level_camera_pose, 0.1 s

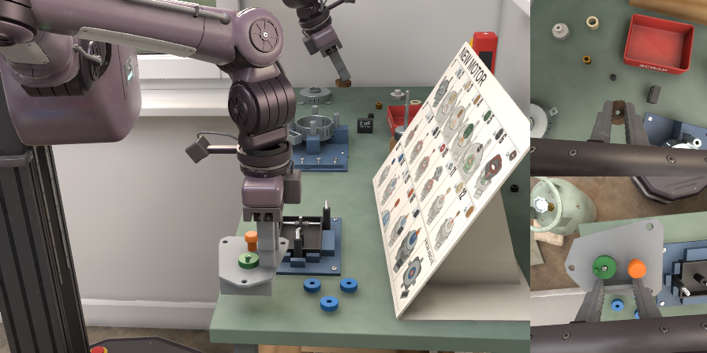R -15 484 787, 0 100 0, 11 0 99, 35. L 156 454 1470, 45 89 6, 8 3 -100, 15. Base. Camera 571, -2 43 90, 100 4 0
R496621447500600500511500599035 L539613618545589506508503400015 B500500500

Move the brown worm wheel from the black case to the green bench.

R496621447500600500511500599000 L541617628546588510517502402000
